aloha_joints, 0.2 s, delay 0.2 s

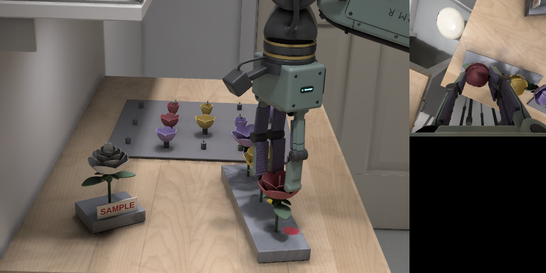R joints -90 106 73 93 72 105 -36, 606 327 962, 0 0 -100, 46 -89 0, 46. Torso joints 574. Base. Camera 702 1134 1327, 0 -93 -37, -100 -1 3
[-1.570, 1.856, 1.277, 1.628, 1.258, 1.836, -0.626, 0.38, 0.574, 0.000, 0.000, 0.000]

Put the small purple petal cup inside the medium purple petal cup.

[-1.560, 1.875, 1.263, 1.606, 1.242, 1.853, -0.625, 0.44, 0.574, 0.000, 0.000, 0.000]
